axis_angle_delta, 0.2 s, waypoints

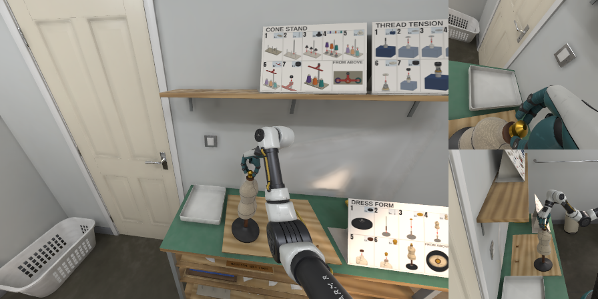R 614 -228 400, 1 -1 -100, 83 55 0, 25, tips 15 27 124, 24 67 125, 6 67 125, -10 40 64, -21 39 59. Base. Camera 83 -20 789, 88 -15 -44, -17 -99 0

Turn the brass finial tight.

position: 0.0 0.0 0.0; rotation: 0.02 0.02 1.00 27.0; gripper: 2.3; thumb: 0.0 0.2 0.0; index: 0.0 -0.2 0.0; middle: 0.0 -0.2 0.0; ring: 0.0 0.0 0.2; little: 0.0 0.0 0.0
base: 0.0 0.0 0.0
